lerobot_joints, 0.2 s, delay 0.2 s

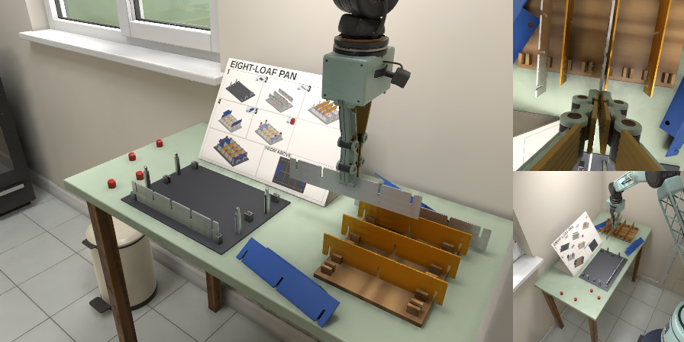R joints 33 46 84 -1 48 57, 783 -485 148, 2 -2 -100, -100 -2 -2, 2. Torso joints 150. Base. Camera 105 -791 542, 69 55 -47, 62 -78 -1
{"j1.pos": 32.6, "j2.pos": 46.1, "j3.pos": 84.2, "j4.pos": -0.7, "j5.pos": 48.3, "j6.pos": 56.7, "grip.pos": 1, "t1.pos": 149.7, "forward.pos": 0.0, "left.pos": 0.0, "turn_left.pos": 0.0}

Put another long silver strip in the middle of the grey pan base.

{"j1.pos": 28.3, "j2.pos": 41.8, "j3.pos": 94.6, "j4.pos": 0.0, "j5.pos": 43.3, "j6.pos": 60.8, "grip.pos": 0, "t1.pos": 149.7, "forward.pos": 0.0, "left.pos": 0.1, "turn_left.pos": 0.0}
